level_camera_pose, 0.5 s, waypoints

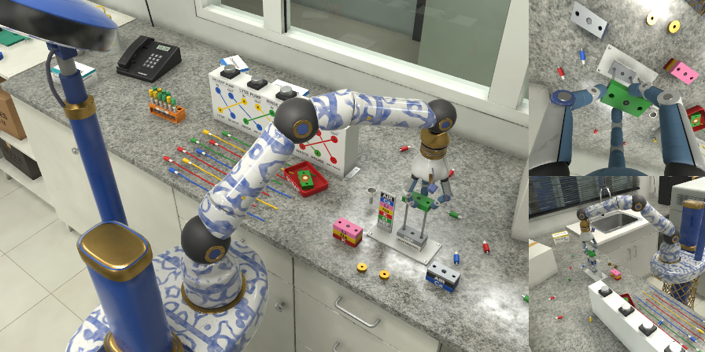R 352 973 1050, 1 100 0, -76 0 65, 37, tips 0 -25 146, 23 14 146, -24 14 146. Base. Camera 2036, -3 64 77, 100 5 0
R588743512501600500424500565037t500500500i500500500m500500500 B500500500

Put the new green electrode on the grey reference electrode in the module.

R588756512500600500424500565022t500508497i487495495m512496496
